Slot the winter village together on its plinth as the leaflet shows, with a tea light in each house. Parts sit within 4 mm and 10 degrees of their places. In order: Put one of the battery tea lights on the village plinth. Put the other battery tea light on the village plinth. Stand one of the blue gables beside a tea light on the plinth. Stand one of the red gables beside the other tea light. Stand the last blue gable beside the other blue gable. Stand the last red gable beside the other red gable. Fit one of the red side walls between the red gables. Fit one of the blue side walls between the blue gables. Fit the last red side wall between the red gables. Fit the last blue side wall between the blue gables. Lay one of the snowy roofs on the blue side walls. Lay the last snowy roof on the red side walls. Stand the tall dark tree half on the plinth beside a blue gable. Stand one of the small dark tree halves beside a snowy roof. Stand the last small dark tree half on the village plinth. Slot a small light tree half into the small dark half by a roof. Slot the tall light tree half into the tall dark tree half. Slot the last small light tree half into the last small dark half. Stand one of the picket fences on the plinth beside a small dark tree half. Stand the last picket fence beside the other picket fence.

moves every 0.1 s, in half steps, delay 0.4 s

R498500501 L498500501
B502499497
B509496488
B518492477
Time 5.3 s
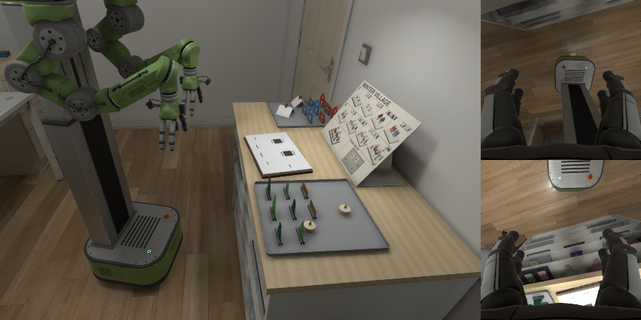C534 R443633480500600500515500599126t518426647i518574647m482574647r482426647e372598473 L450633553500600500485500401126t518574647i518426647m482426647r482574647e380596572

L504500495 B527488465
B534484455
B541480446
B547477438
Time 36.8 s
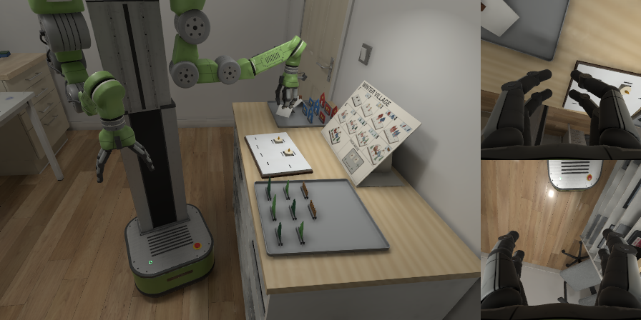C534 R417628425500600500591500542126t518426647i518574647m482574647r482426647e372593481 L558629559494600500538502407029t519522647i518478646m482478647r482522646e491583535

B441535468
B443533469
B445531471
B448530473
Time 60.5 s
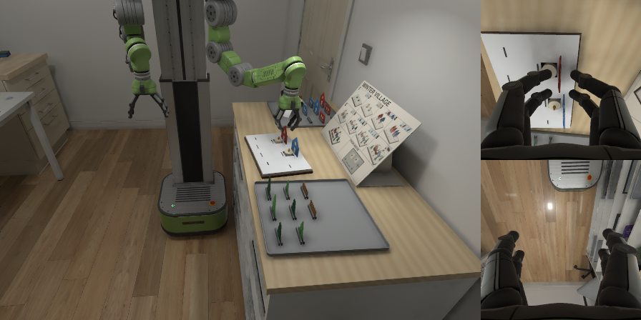C534 R408628521500600500599500512126t518426647i518574647m482574647r482426647e383593588 L556639525499600501598500521028t519522646i518478647m482477647r482522646e505600577

L557502594502502499500
L557502594502504499500
L557502594
L557500594
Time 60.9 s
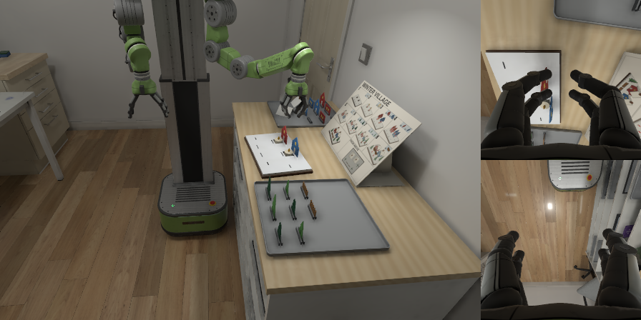C534 R408628521500600500599500512126t518426647i518574647m482574647r482426647e383593588 L564631536499600500598501519028t519522646i518478647m482477647r482522646e507594582

L557500594501502497500
L557500594501504497500
L558500596500504500500
L558500596500504500500
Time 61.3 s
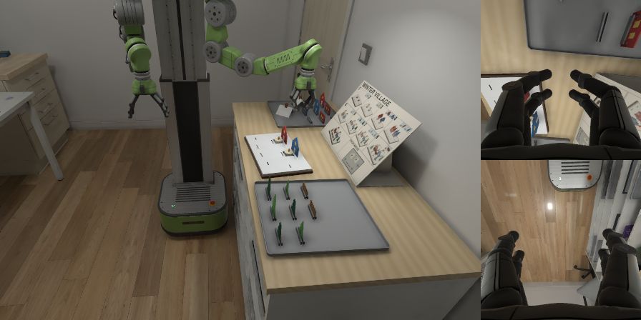C534 R408628521500600500599500512126t518426647i518574647m482574647r482426647e383593588 L579632559499600500599501516028t519522646i518478647m482477647r482522646e512593588

L556500592501504497500
L556502592
L553502587501502497500
L546502577
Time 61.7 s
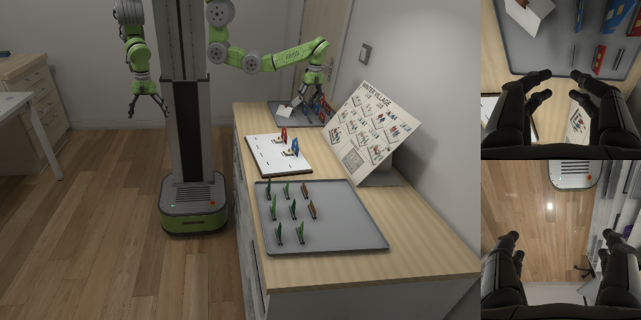C534 R408628521500600500599500512126t518426647i518574647m482574647r482426647e383593588 L592632580499600500599501514028t519522646i518478647m482478647r482522646e520591594

L536504558501502497500
L524510540
L513510523
hold
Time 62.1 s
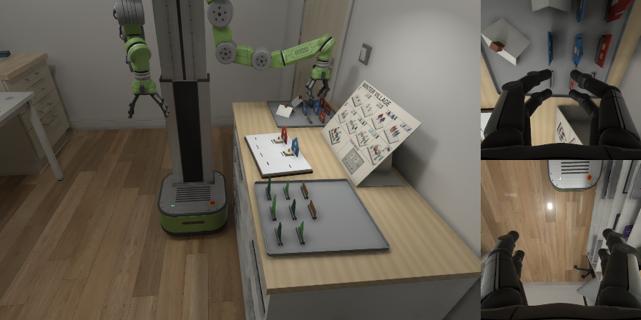C534 R408628521500600500599500512126t518426647i518574647m482574647r482426647e383593588 L605633599499600500599501512028t519522646i518478647m482478647r482522646e530589601

L498500501
hold
hold
hold
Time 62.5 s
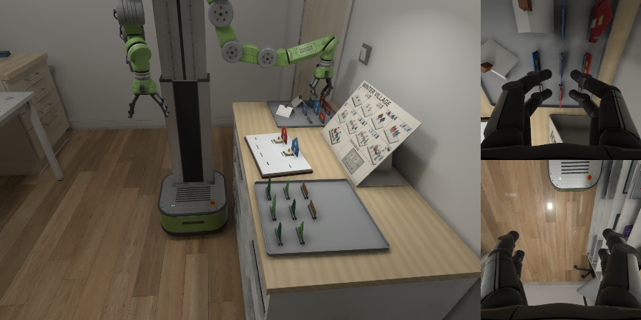C534 R408628521500600500599500512126t518426647i518574647m482574647r482426647e383593588 L611635609500600500599500511028t519522646i518478647m482478647r482522646e535587605

hold
hold
hold
hold
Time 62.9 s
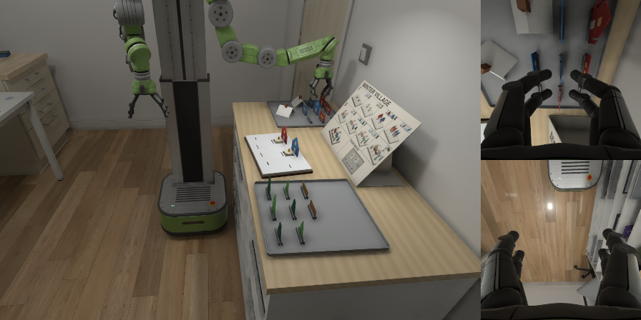C534 R408628521500600500599500512126t518426647i518574647m482574647r482426647e383593588 L611636609500600500599500511028t519522646i518478647m482478647r482522646e535588605

hold
hold
hold
L498516501t500497500i500505500m500505500r500496500
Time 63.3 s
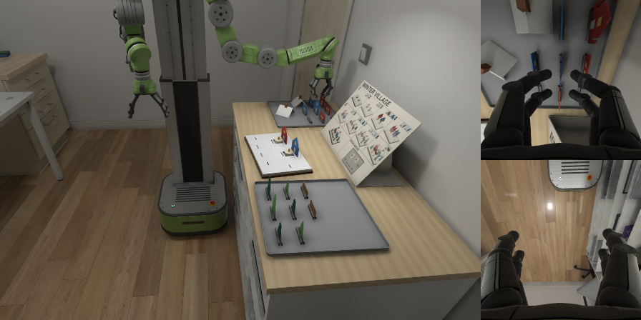C534 R408628521500600500599500512126t518426647i518574647m482574647r482426647e383593588 L611636609500600500599500511028t519522646i518478647m482478647r482522646e535588605

L499534503t500496500m500506500r500495500
L498544501i500505500
L498546501t500496501i500505500m500506500r500495500
L497540502t500496501i500505500m500506500r500495500
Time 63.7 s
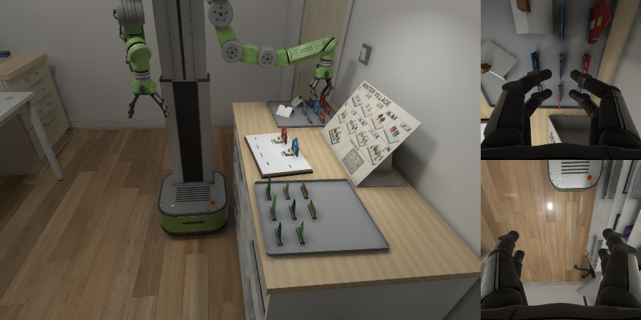C534 R408628521500600500599500512126t518426647i518574647m482574647r482426647e383593588 L611636609500600500599500511028t519522646i518478647m482478647r482522646e535588605

L497526502t500496500i500505500m500506500r500495500
L498512501t500494500i500505500m500506500r500495500
Lt500494500i500505500m500506500r500495500
Li500505500m500506500r500495500
